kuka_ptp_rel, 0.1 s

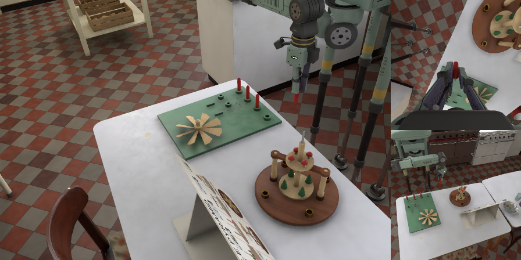R joints 41 114 -68 120 -58 96 153, 550 162 237, 0 -1 -100, 92 38 -1, 12. Torso joints 615. Base. Camera 1193 845 846, -30 -71 -64, -89 46 -9

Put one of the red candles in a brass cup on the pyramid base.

PTP_REL {A1 -3.87, A2 0.96, A3 -1.52, A4 -3.36, A5 -0.16, A6 0.10, A7 0.36}
GRIP(0.0)
SET_torso({t1 1.5})
